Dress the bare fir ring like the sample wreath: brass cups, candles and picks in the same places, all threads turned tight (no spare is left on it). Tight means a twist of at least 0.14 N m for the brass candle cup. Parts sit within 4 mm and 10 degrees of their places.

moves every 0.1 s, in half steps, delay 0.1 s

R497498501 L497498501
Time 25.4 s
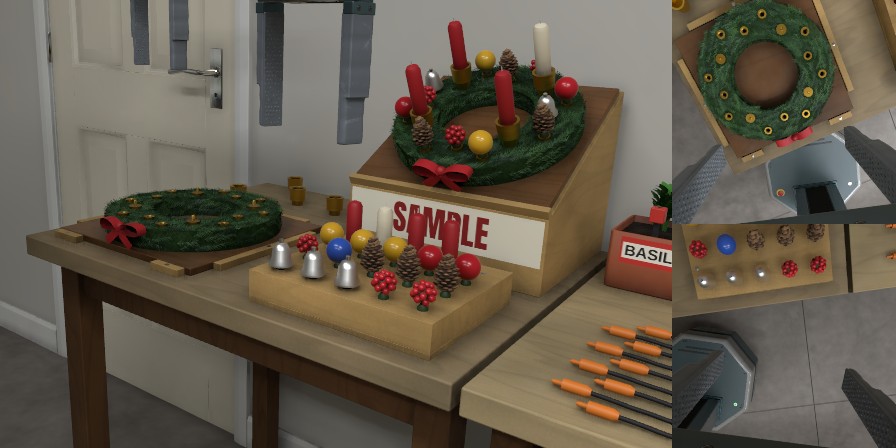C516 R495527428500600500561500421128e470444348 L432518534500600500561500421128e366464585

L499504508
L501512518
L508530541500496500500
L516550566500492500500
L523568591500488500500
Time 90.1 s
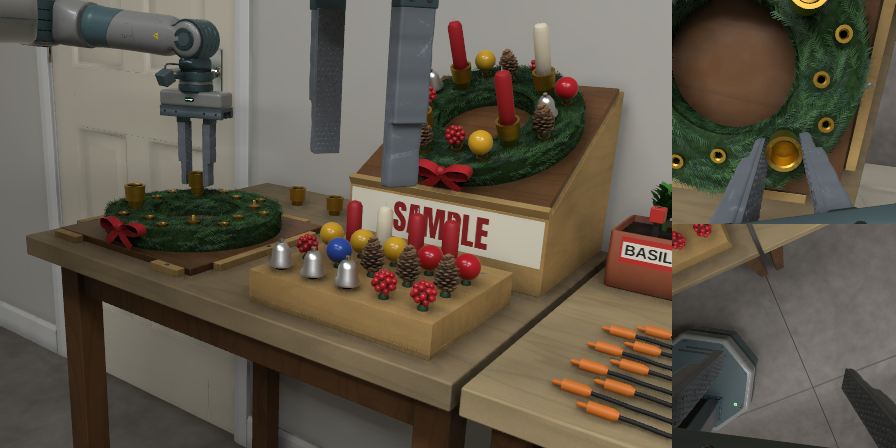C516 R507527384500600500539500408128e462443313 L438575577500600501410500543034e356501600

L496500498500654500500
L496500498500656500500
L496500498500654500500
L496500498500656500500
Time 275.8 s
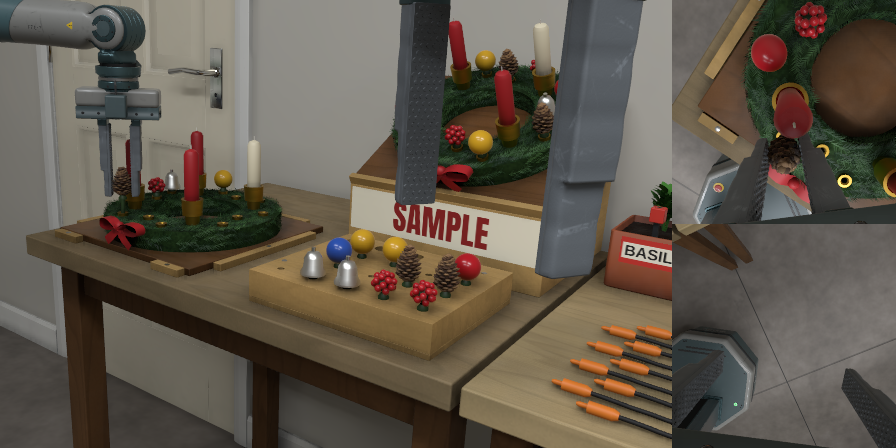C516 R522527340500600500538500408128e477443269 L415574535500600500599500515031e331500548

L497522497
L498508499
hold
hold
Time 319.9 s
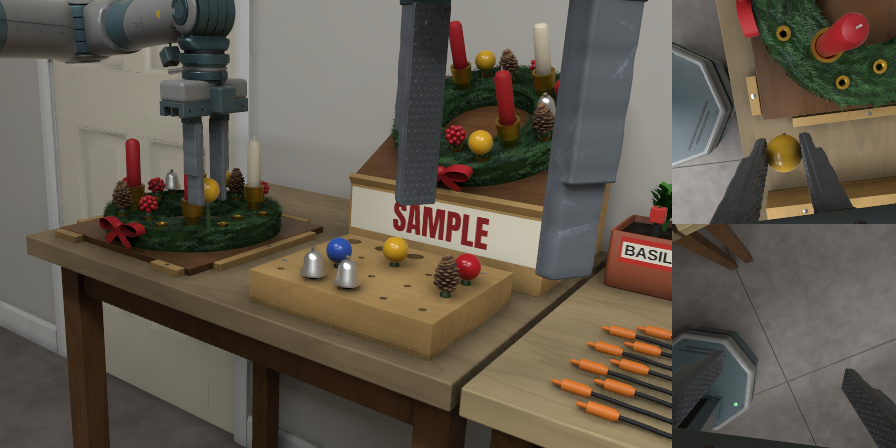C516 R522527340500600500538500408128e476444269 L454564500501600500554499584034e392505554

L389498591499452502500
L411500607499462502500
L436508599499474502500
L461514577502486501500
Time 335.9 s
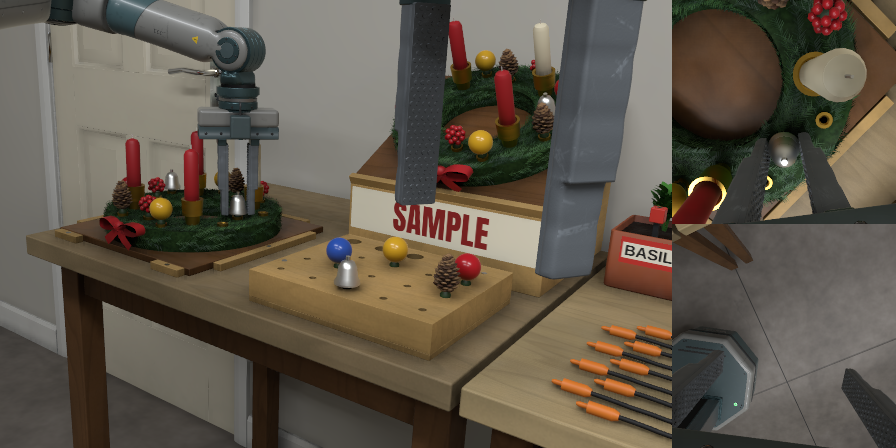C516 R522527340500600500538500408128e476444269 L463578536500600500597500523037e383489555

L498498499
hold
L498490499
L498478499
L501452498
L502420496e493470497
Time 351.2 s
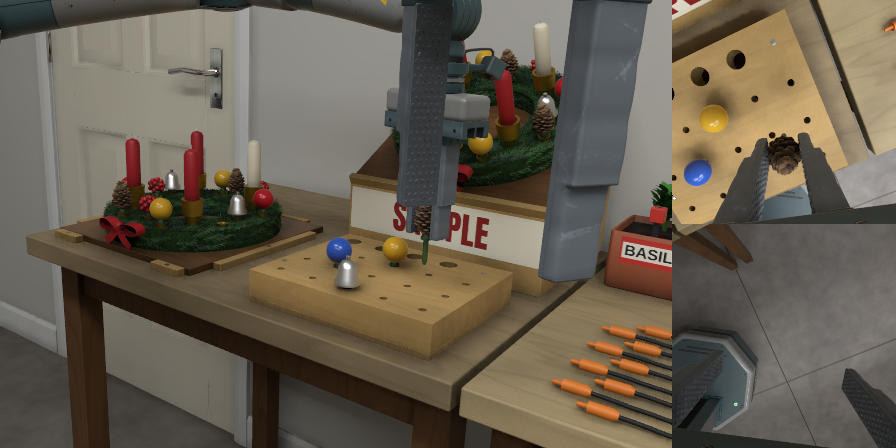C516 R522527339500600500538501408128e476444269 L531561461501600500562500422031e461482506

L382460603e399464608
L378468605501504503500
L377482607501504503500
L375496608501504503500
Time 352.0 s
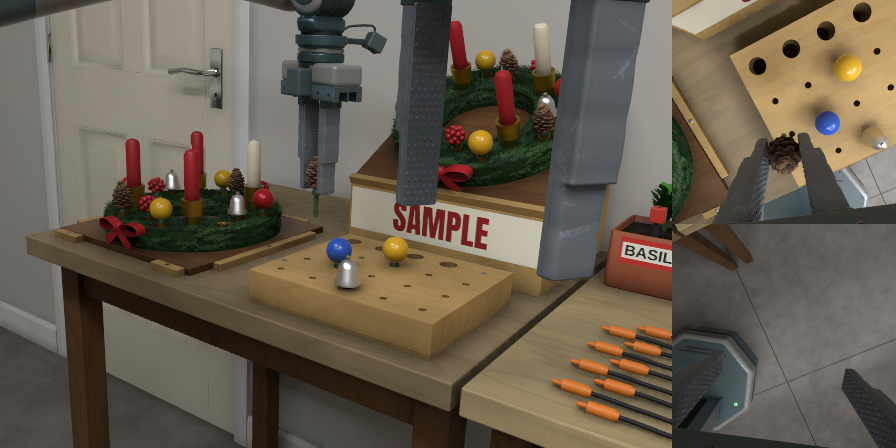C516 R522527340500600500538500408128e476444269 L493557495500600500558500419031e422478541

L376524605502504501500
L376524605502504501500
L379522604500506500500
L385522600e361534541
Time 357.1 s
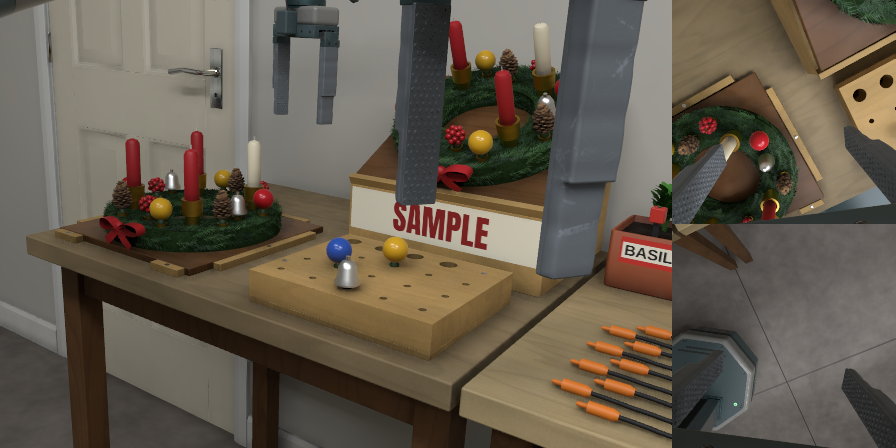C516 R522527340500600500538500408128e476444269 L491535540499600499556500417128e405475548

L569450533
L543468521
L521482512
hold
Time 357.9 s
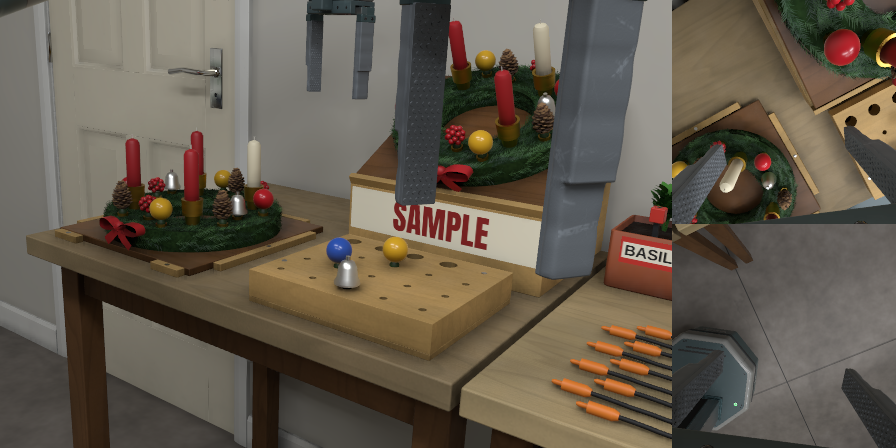C516 R522527340500600500538500408128e476444269 L503527545499600500556500417128e418470541

hold
hold
hold
hold
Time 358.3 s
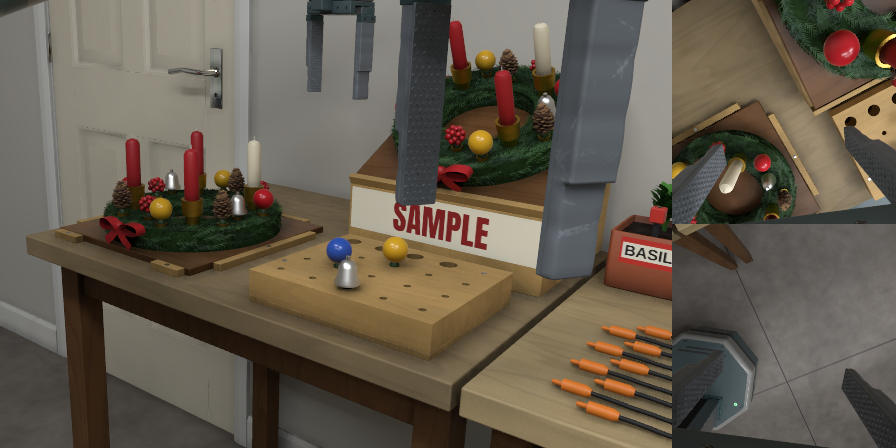C516 R522527340500600500538500408128e476444269 L503527545500600500556500417128e418470541

hold
hold
hold
hold
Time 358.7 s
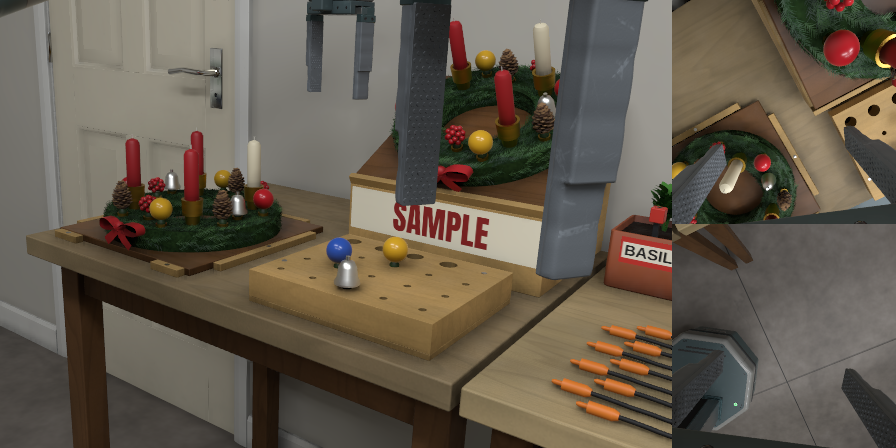C516 R522527340500600500538500408128e476444269 L503527545500600500556500417128e418470541

done
